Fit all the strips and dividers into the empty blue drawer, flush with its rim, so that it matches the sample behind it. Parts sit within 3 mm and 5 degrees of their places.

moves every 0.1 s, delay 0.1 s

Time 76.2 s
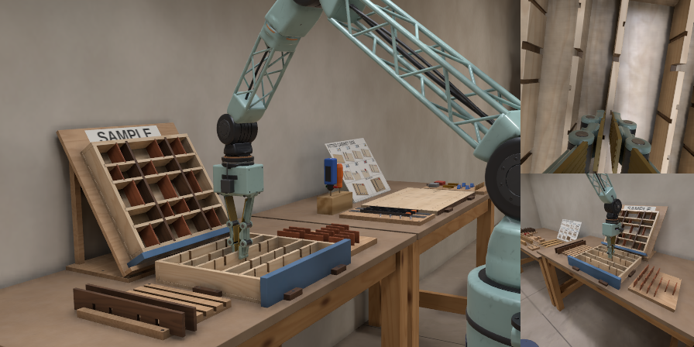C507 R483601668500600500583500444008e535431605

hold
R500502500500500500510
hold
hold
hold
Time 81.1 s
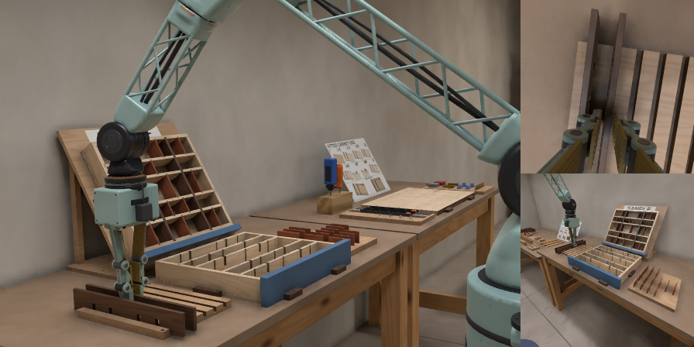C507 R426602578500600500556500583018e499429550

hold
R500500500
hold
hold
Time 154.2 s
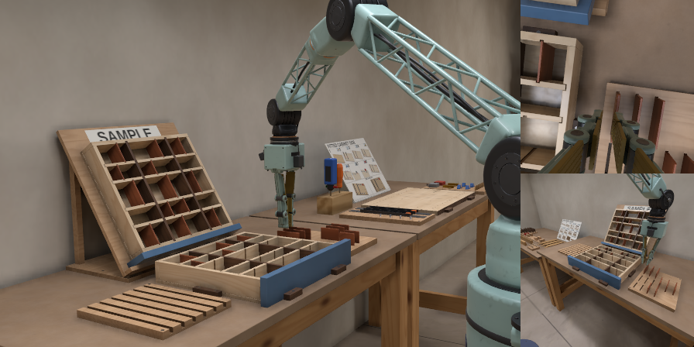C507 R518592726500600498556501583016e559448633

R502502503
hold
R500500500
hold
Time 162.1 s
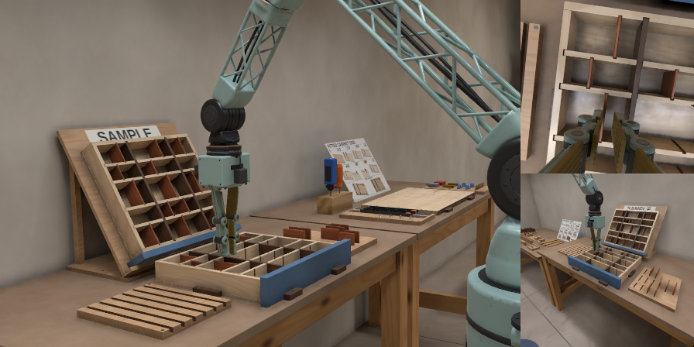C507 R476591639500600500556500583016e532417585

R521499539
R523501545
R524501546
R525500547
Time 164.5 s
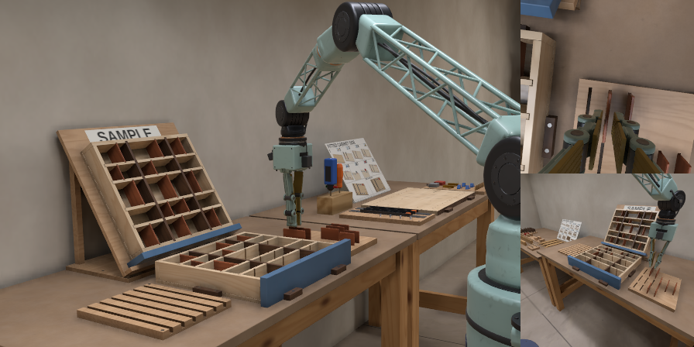C507 R524593735500600499556500583016e563454638

hold
hold
R500506500
R500513500
R500519500
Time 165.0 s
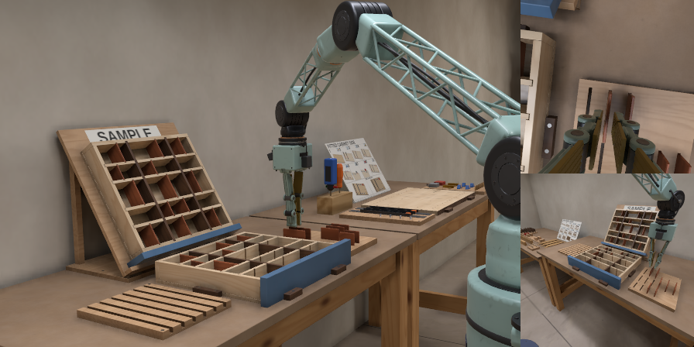C507 R524593735500600500556500583016e563454638

R500518500
R500514500
R500508500
R500502500
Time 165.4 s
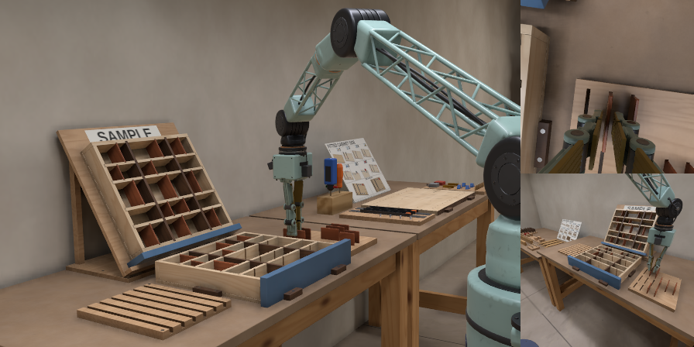C507 R524601735500600499556500583016e562458640

hold
hold
R500500500500500500484
hold
hold
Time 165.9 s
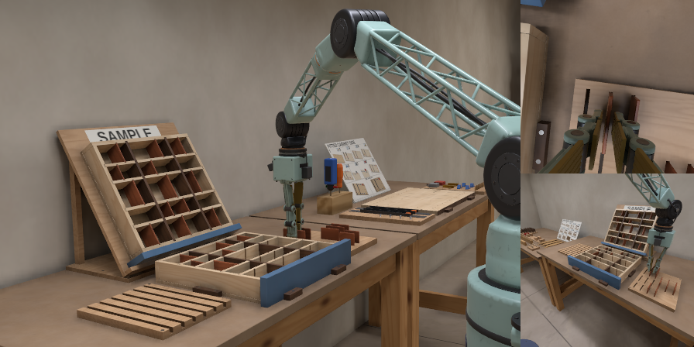C507 R524602735500600500556500583016e562458640

hold
hold
hold
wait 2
R500497500
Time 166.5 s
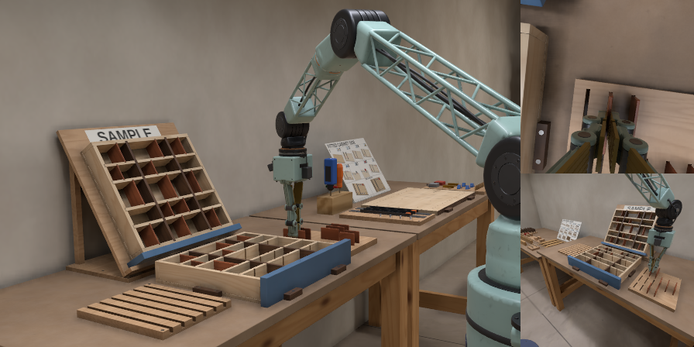C507 R524602735500600500556500583003e562458640

R500492500
R500481500
R500472500
R500467499
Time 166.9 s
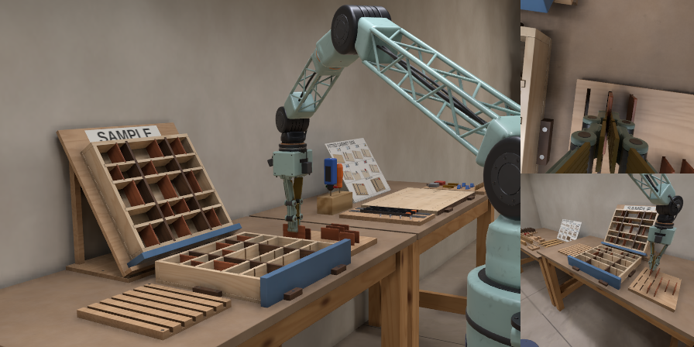C507 R524596735500600500556500583003e563456639

R498469497
R495478490
R491489481
R486496470
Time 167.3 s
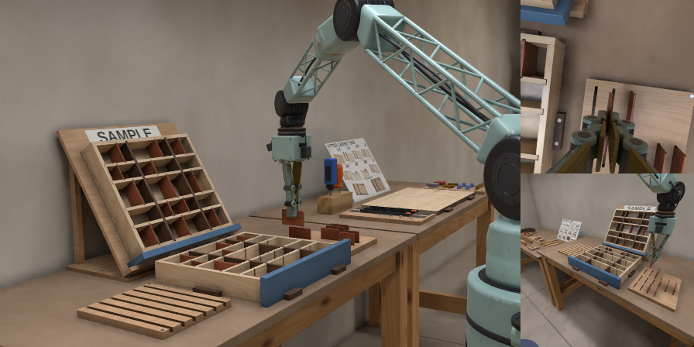C507 R523585732500600500556500583003e564448635

R482499460
R480499455
R479499453
R479499453
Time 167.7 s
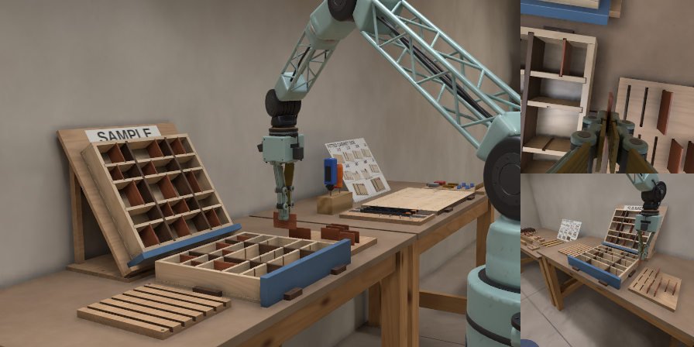C507 R515584714500600502556499583003e560437625

R479499453
R478500452
R478500452
R479499453
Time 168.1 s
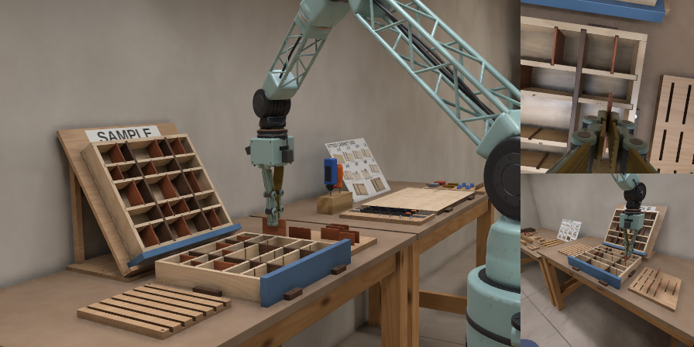C507 R506584694500600501556499583003e554428614

R479499454
R480500457
R483501461
R487501470
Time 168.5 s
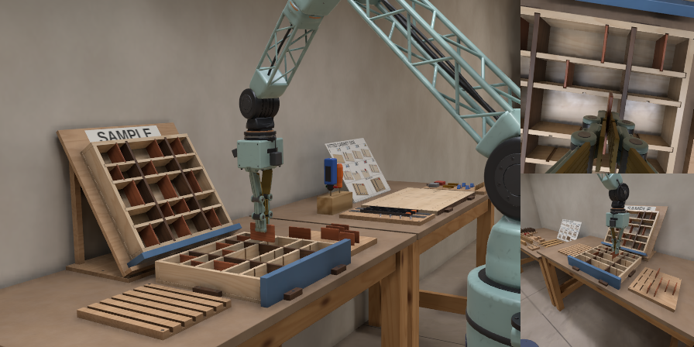C507 R498584674501600501556499583003e549421603

R491502479
R494504489
R497505495
R500506499
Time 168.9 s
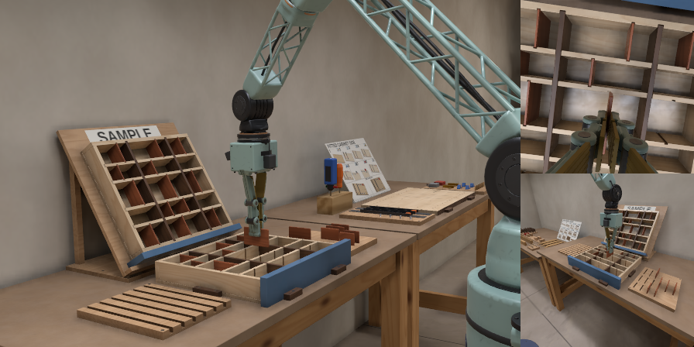C507 R494585666501600500556499583003e546418599

R500506500
R500506500
R500506500
R500506500
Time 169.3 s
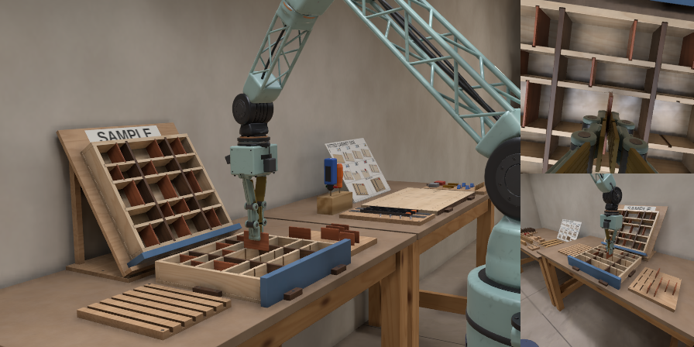C507 R494588666500600500556500583003e545420600

R500505500
hold
hold
hold
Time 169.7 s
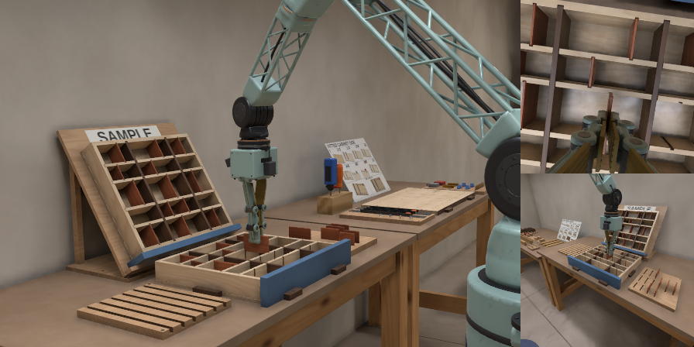C507 R494590666500600500556500583003e544421600

R500504500
R500510500
R500518500
R500522500
R500522500
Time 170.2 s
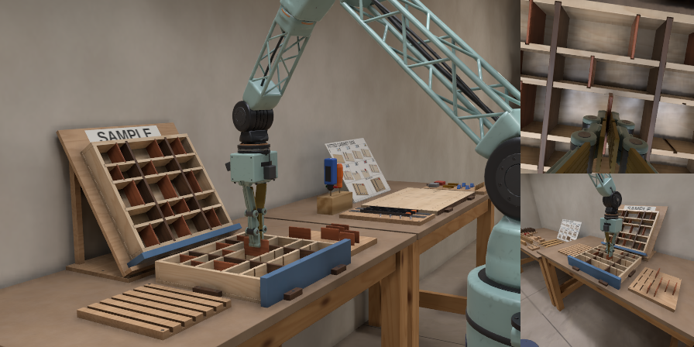C507 R494594666501600499556500583003e543423602

R500517500
R500510500
R500505500
hold
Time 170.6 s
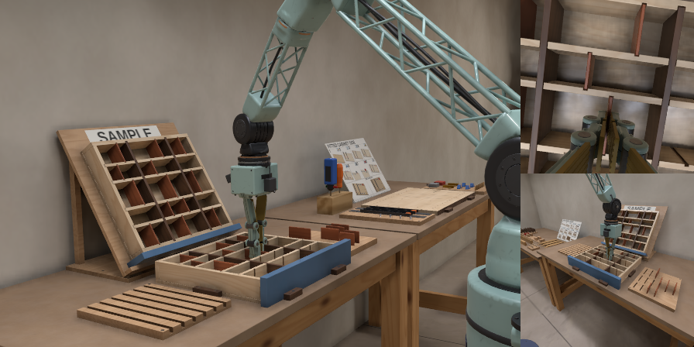C507 R494601666500600500556500583003e541427605

hold
R500503500500500500510
hold
hold
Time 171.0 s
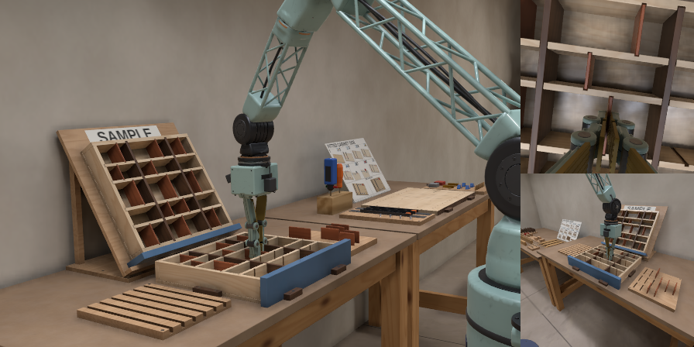C507 R494601666501600500556500583003e541427605

hold
hold
hold
R500497500
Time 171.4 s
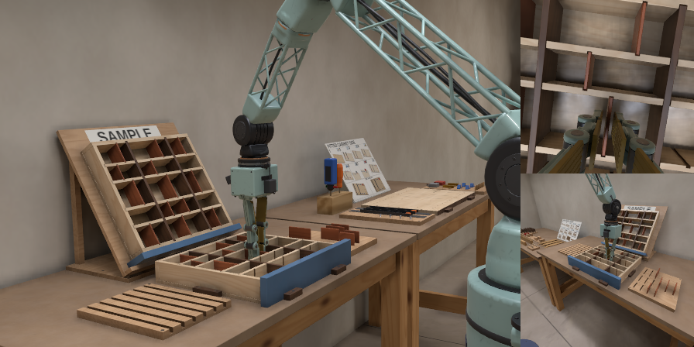C507 R494602666501600500556500583016e541428605

R500493500
R500485500
R500476500
R502474503
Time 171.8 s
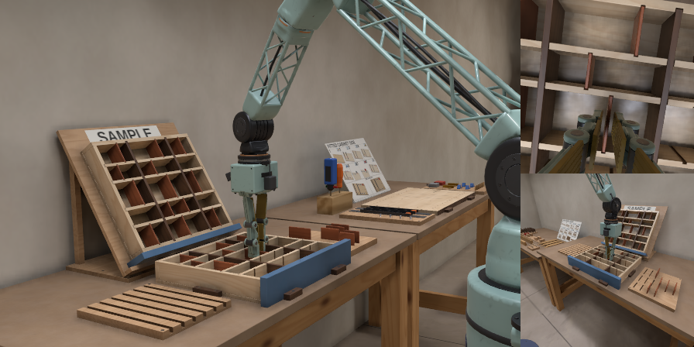C507 R494598666500600500556500583016e542426604

R504481508
R509492518
R514498529
R518500538
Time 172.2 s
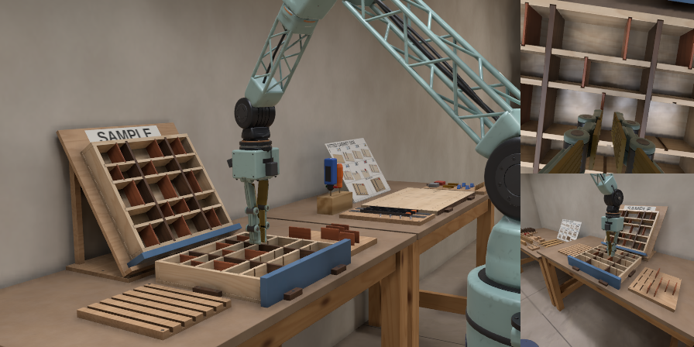C507 R496590670500600500556500583016e546422603

R520501543
R522500545
R523500546
R523501546
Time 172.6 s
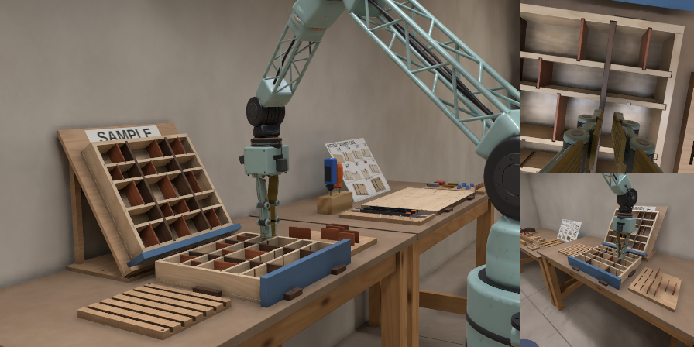C507 R504590687500600499556501583016e551428613

R522501546502499500500
R522501546
R522500547502500500500
R522501547
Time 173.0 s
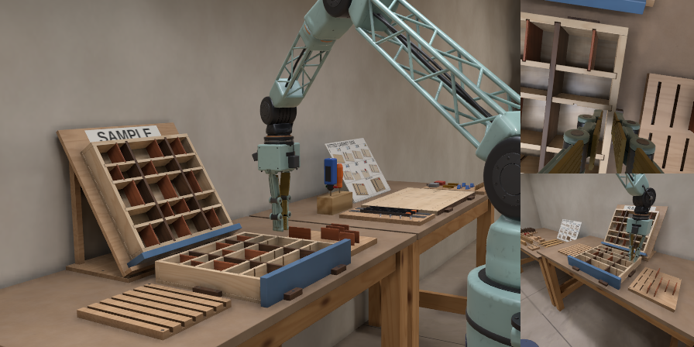C507 R514590708500600498555501584016e557437624

R522501546
R522502545
R521503543
R518505538
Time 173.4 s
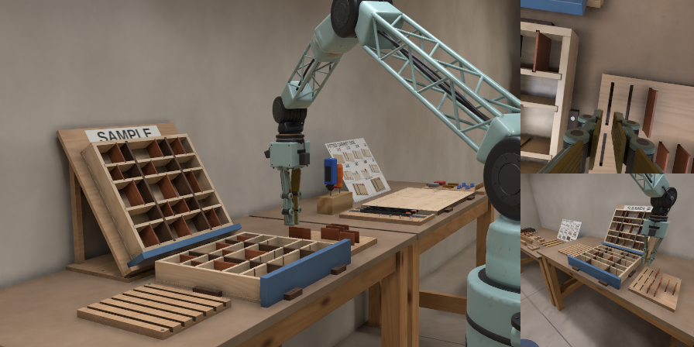C507 R523590728500600498555502583016e563448634

R514507530
R509506521
R505504512
R501502504
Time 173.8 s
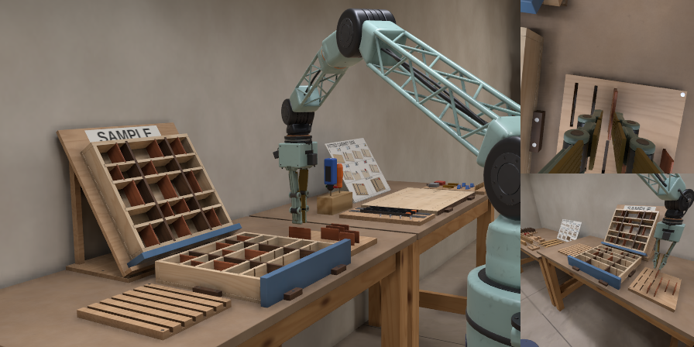C507 R529592741500600498555502583016e566458642

hold
hold
hold
hold
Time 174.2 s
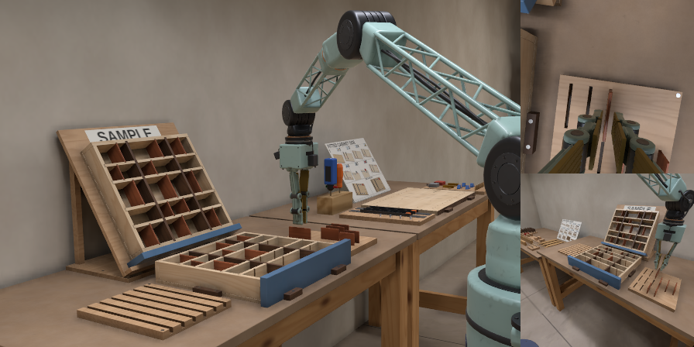C507 R529593742500600500555500583016e567458642

R499500500
hold
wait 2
R500506500
R500513500
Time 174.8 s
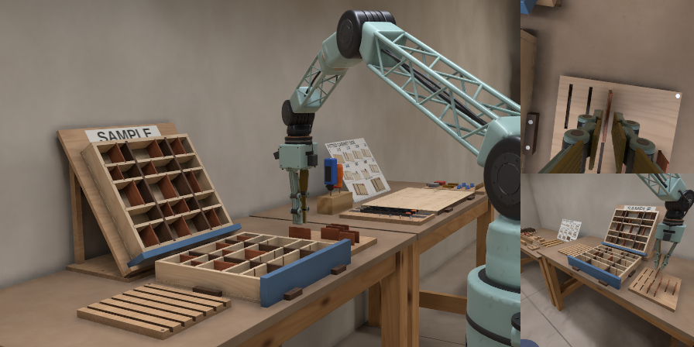C507 R529593742500600500555500583016e566458642

R500519500
R500519500
R500514500
R500508500
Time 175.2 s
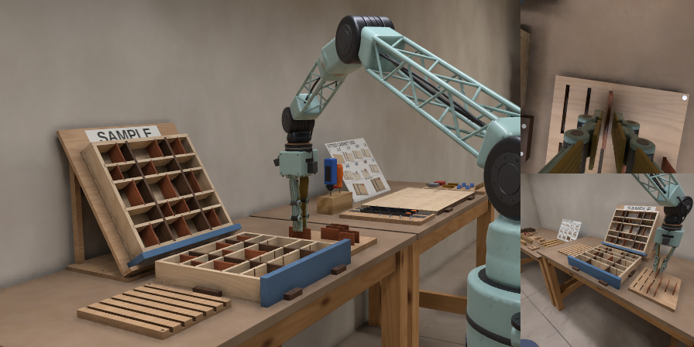C507 R529599742500600500555500583016e566462644

hold
hold
hold
R500500500500500500484
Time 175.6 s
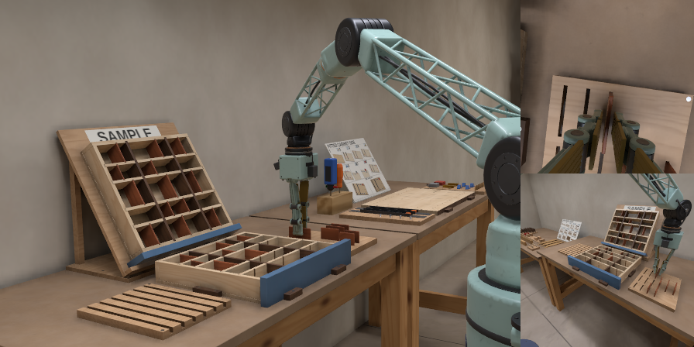C507 R529601742500600500555500583016e566463644

hold
hold
hold
hold
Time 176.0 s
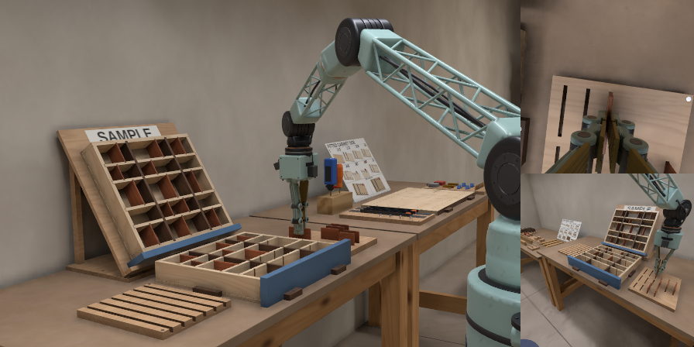C507 R529601742500600500555500583004e566463644

hold
R500497500
R500492500
R500481500
R500471500
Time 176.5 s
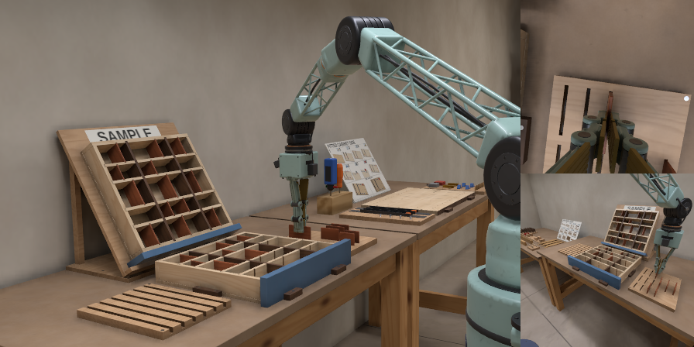C507 R529599742500600500555500583003e566462644

R500466499
R499469497
R496479489
R492489480
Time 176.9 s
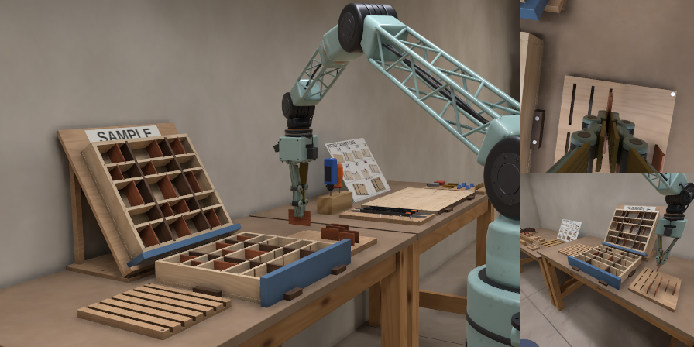C507 R529586741500600500555500583003e567454640

R487495467
R483498457
R481499451
R480499449
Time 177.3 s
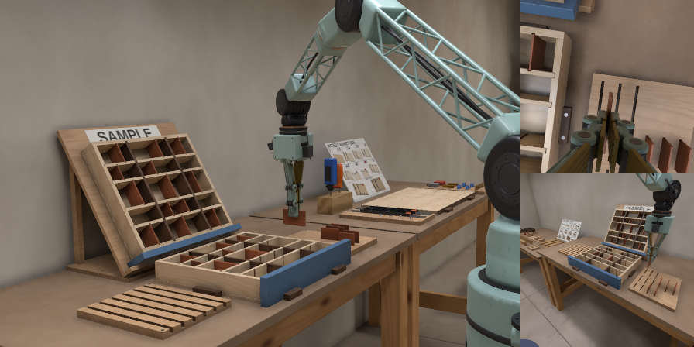C507 R523584726500600501555499583003e564443632

R480499448
R480499449
R482500453
R484500459
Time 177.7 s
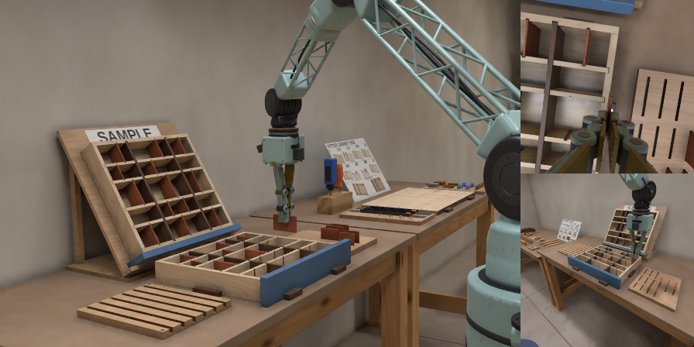C507 R515584703500600502555498583003e559430619

R487501468
R491502477
R495504488
R498505495
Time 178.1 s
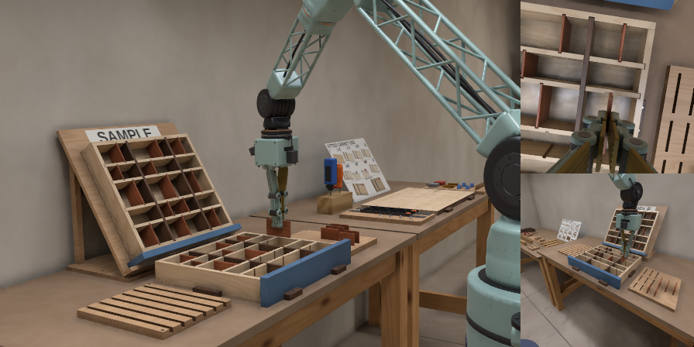C507 R510585690500600501555499583003e556424612

R500506499
R500506500
R500505500
R500506500
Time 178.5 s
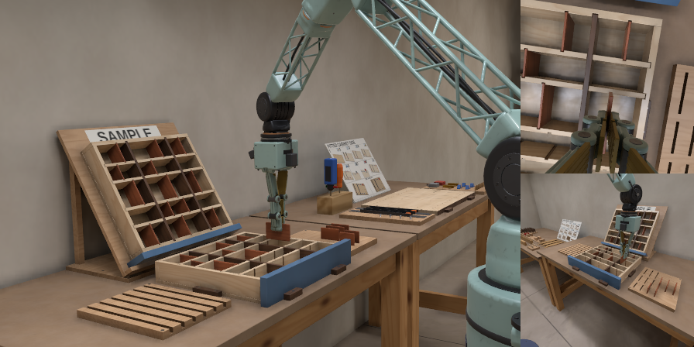C507 R510587690500600500555500583003e555425612

R500506500
R500505500
R500503501
hold
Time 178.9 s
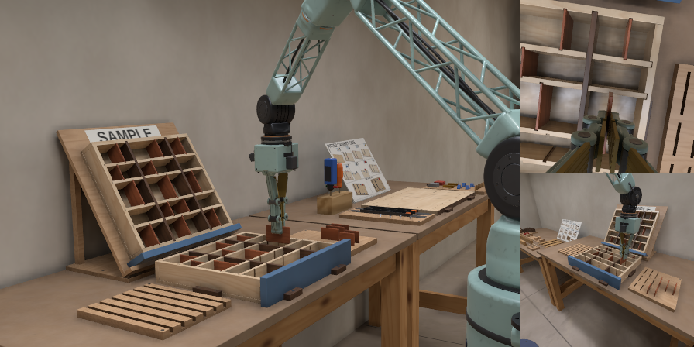C507 R510589690500600500555500583003e555426613

hold
R499500500
R499501500
R499505500
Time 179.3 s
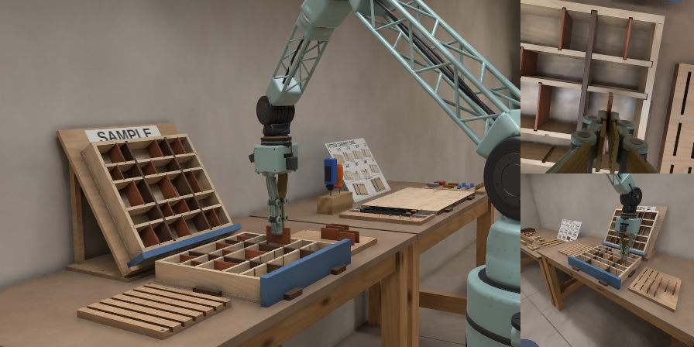C507 R510589690501600500555500583003e554427614

R499510500
R499517501
R500522501
R499522500
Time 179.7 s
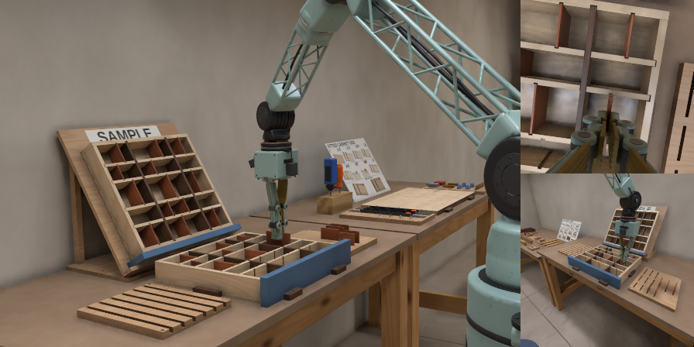C507 R510595690500600500555500583003e553429615

R500517500
R500510500
R500505500
hold
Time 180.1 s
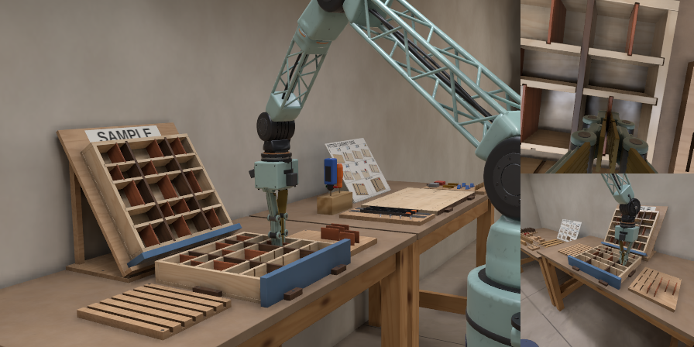C507 R510601690500600500555500583003e552433618

R500502500500501500500
hold
hold
R500502500500500500510
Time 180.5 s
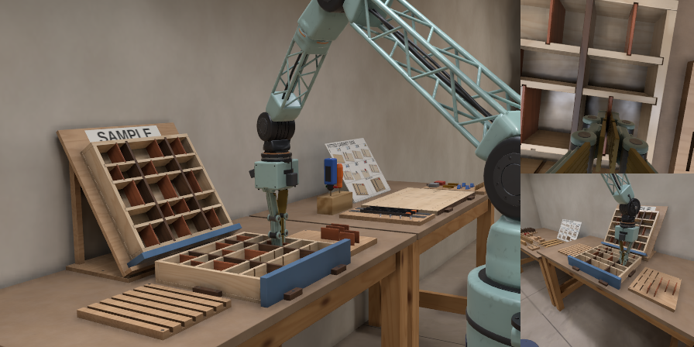C507 R510601690500600500556500583003e552433618

hold
hold
hold
hold
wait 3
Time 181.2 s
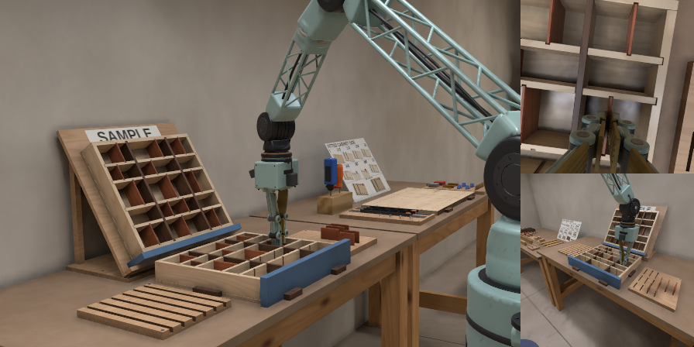C507 R510601690500600500556500583012e552433618

R500499500
R500495500
R500490500
R500480500
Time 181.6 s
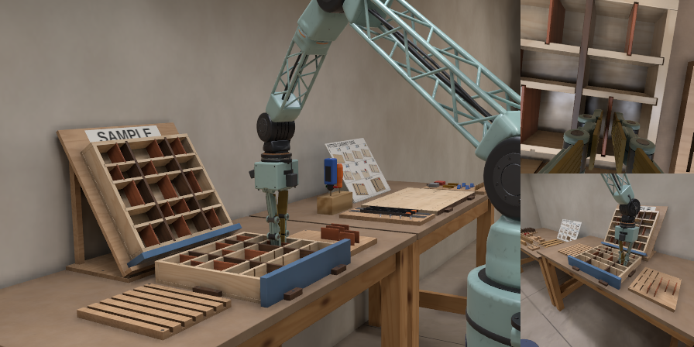C507 R510601690500600500556500583016e552433618

R501474501
R506477503
R512487506
R522495512
